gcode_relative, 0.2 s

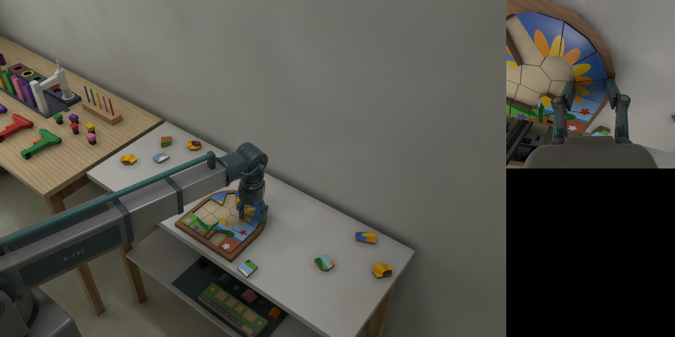R 730 -153 30, 0 0 -100, 45 -89 -1, 53. Base. Camera -45 -809 1116, 57 48 -66, 63 -78 -2

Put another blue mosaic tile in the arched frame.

G91 G1 X0.0 Y0.0 Z0.0 A0.0 B0.0 C0.0 S68.3
